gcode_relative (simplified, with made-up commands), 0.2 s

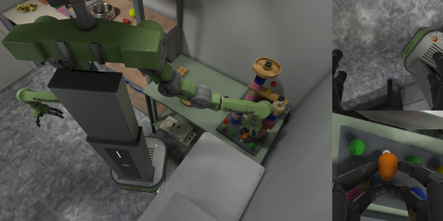R 39 -732 854, 0 2 -100, 29 96 1, 24, tips 18 -19 147, 18 21 146, -18 5 142, -18 -6 142. L 11 507 843, 0 0 -100, 51 -86 0, 126, tips 18 74 147, 18 -74 147, -18 -74 147, -18 74 147. Base. Camera -546 -357 1942, 53 9 -84, 12 -99 -3

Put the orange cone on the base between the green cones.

T1 G91 G1 X0.2 Y-1.1 Z-9.5 A0.0 B0.0 C0.0 S9.6
